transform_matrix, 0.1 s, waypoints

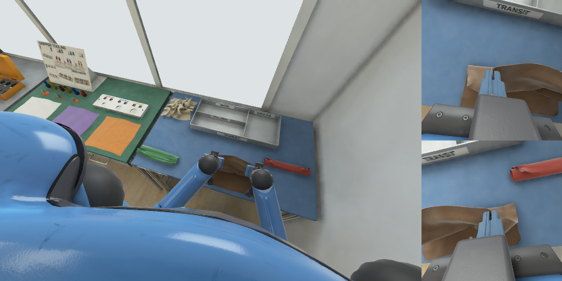R 418 -104 151, 54 0 -84, 0 -100 0, 3. L 417 95 152, 54 0 -84, 1 -100 1, 3. Base. Camera 76 20 897, 50 15 -85, 29 -96 0
right matrix: 0.842 0.004 0.540 0.418 0.004 -1.000 0.001 -0.104 0.540 0.001 -0.842 0.151; gripper: 0.003
left matrix: 0.840 0.009 0.542 0.417 0.011 -1.000 0.000 0.095 0.542 0.006 -0.840 0.152; gripper: 0.003
base: 0.000 0.000 0.000

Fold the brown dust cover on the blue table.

right matrix: 0.856 0.005 0.517 0.429 0.006 -1.000 -0.001 -0.103 0.517 0.004 -0.856 0.146; gripper: 0.001
left matrix: 0.854 0.009 0.519 0.428 0.011 -1.000 -0.001 0.095 0.519 0.006 -0.855 0.147; gripper: 0.000
base: 0.002 0.000 0.000
